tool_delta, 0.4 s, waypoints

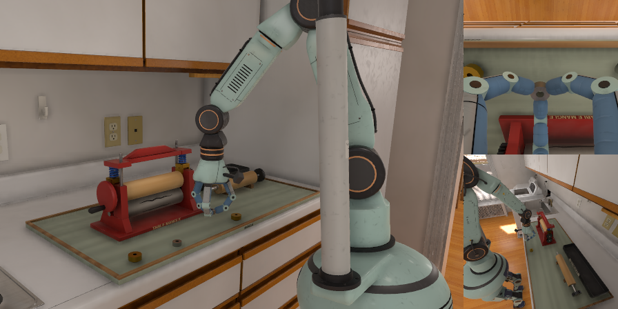R -41 370 991, 1 100 0, -94 1 -34, 17, tips 0 -17 132, 14 8 132, -14 8 132. Base. Camera 426, 1 21 98, 100 -4 0

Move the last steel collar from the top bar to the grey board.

R508499541500500500485t500504498i494497497m506496497
